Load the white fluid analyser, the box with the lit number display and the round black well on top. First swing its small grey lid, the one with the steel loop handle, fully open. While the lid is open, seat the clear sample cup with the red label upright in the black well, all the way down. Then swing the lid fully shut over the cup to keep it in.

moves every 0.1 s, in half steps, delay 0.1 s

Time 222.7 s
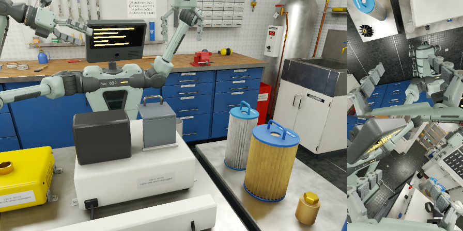C524 R423524470579541545559465427116e337575444 L509525475499600500405499469116e520504549

hold
L495506488498500499500
L487514470494500499500e509508480
L476522445490500497500e519516463
L469530426485500494500e523520449
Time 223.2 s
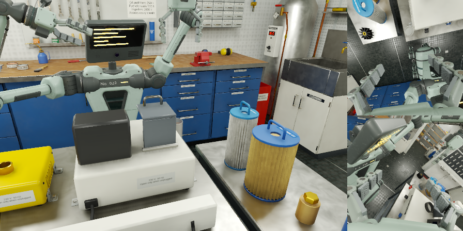C524 R423524470579541544559465427116e337575444 L507527470500600497405499469116e521505547

L462536414482500494500e522524441
L461540408480502495500e511520442
L462540406480502495500e493510452
L459538407480500495500e481502457
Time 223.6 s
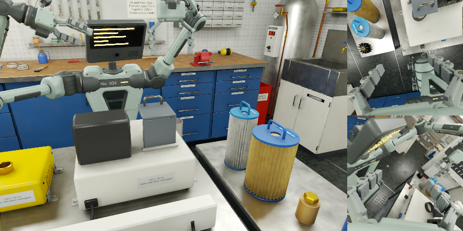C524 R423524470579541544559465427116e337575444 L499535451505599484405500470116e524509535

L459538407480500495500e479502453
L462540406481502493500e487514446
L462538409481500493500e485516445
L464536415480500495500e478510455
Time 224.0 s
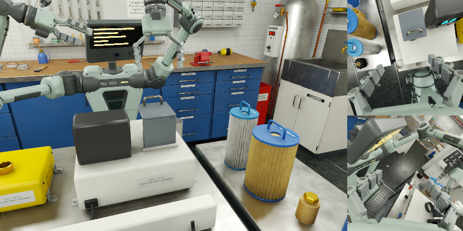C524 R423524470579541544559465427116e337575444 L490544431510595472405501470116e520511523

L470526432483502497500
L480518454489502498500
L490510473492500498500
L495504488
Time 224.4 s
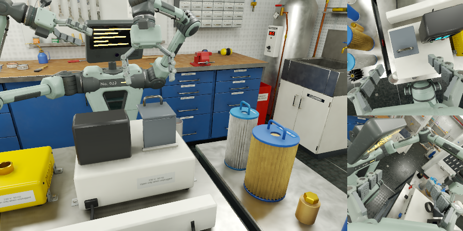C524 R423524470579541544559465427116e337575444 L484549418512592463405500470116e515513515

hold
L500500500
hold
hold
L501504498500500500492
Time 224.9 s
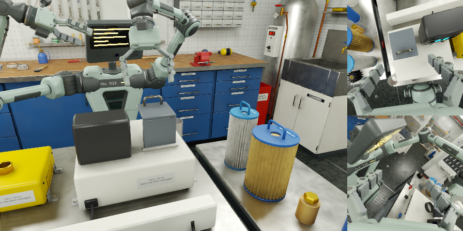C524 R423524470579541545559465427116e337575444 L484550417512591461405500470116e515513514

L503520490
L506538482
L506550478
L506550478
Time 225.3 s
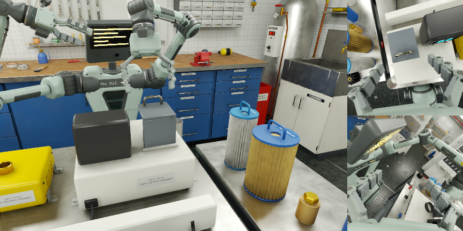C524 R423524470579541545559465427116e337575444 L485555414512591461405500470112e516514513

L506540482e504508489
L504530489e501504494
L501514494
hold
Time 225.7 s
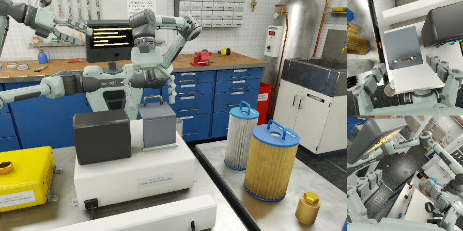C524 R423524470579541545559465427116e337575444 L486563411512591461405500470108e517516510

hold
L500500500500500500480
hold
hold
hold
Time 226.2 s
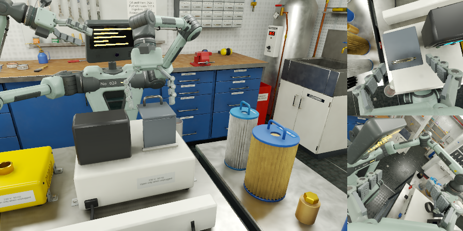C524 R423524470579541545559465427116e337575444 L486563411512591461405500470104e517517510

hold
hold
hold
L500494496500500500497
L503488488498500499500
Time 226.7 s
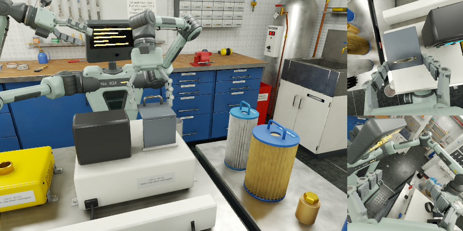C524 R423524470579541545559465427116e337575444 L486563411513591461405500470090e517516510

L506480478
L509476468496500500500
L512474459494500499500
L515474451492500498500
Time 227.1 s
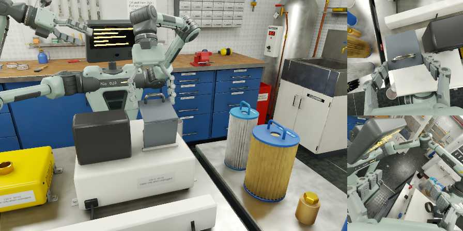C524 R423524470579541544559465427116e337575444 L488559405513591460405500470090e515517507

L517476443492500498500
L520480438492500498500
L519488435490498497500
L519494435490498497500
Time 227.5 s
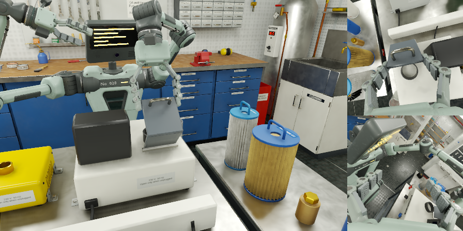C524 R423524470579541544559465427116e337575444 L492556392513589457405500470090e509522499

L519498439490500497500
L517502443490500494500
L514506452
L511510460492500498500
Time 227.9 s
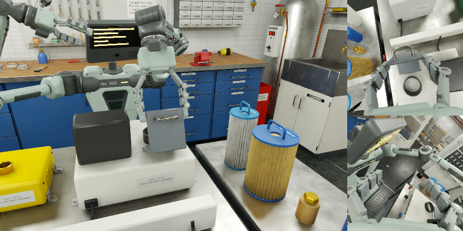C524 R423524470579541544559465427116e337575444 L496558380515587454405500470090e502529489

L509510468490500497500
L506508478
L504504486
L502502489
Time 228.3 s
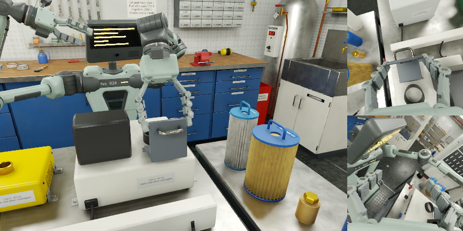C524 R423524470579541544559465427116e337575444 L498561374516586451405500470090e500533485

L502500492
L501498494497500498500
L500498496
hold
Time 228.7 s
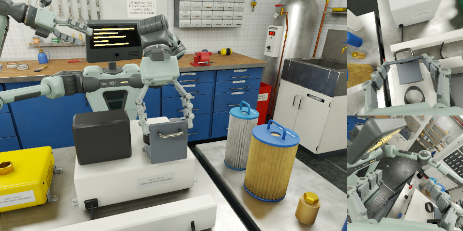C524 R423524470579541544559465427116e337575444 L498562373516585450405500469090e500534484

hold
L500496500500500500500
hold
hold
hold
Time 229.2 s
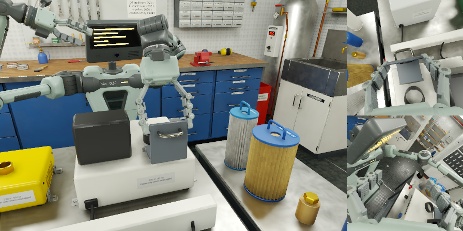C524 R423524470579541545559465427116e337575444 L498562373516585450405500469090e499534484

L499494502500500500500
hold
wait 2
L500500500498500499518
hold
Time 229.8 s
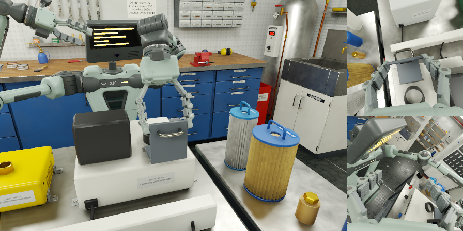C524 R423524470579541545559465427116e337575444 L498562373516586451405500469090e499534484

L500500500500500500500
hold
hold
hold
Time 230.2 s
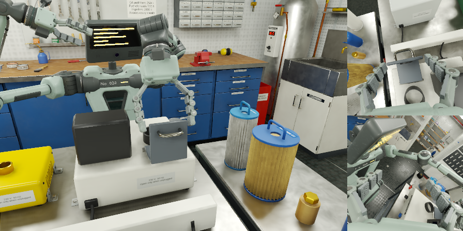C524 R423524470579541545559465427116e337575444 L498561373516585450405500469108e499534484

L499498502
L497482510498500499500
L493468519498502499476
L495466532500504500500
